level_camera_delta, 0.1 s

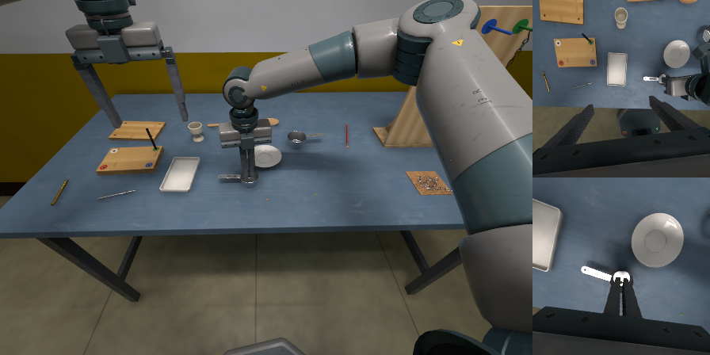R -53 464 473, 0 100 0, 98 0 19, 6. L -249 249 425, 0 100 0, 98 0 19, 128. Camera 509, 0 72 70, 100 0 0

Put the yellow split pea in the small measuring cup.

R501520500500500500501 L500500500
